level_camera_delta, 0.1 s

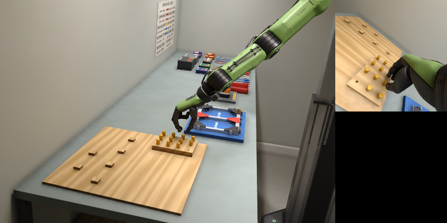R 98 520 1179, 0 100 0, -98 0 21, 15, tips 15 32 124, 23 62 126, 7 62 125, -10 40 66. Base. Camera 592, 3 36 93, 100 -7 0

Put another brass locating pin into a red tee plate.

R500503500500499500501t500500500i500500500m500500500r500500500 B500500500
